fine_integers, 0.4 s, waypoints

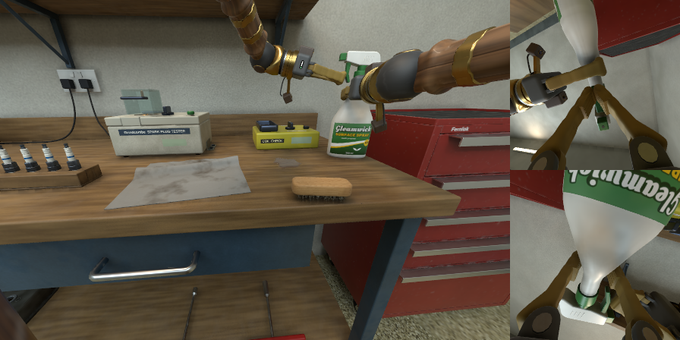R 732 187 1034, 86 50 -8, -50 87 -1, 38. L 698 227 1073, 49 -83 -26, 86 51 0, 0. Camera 157 60 1021, 71 60 -37, 65 -76 -1
73198,18701,103415,-4388,16104,3869,3784,69759,22685,107297,9365,16476,-7190,0

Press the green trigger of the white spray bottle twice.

73138,18756,102462,-4518,16366,4027,1953,68516,24871,107321,9309,16516,-7124,8
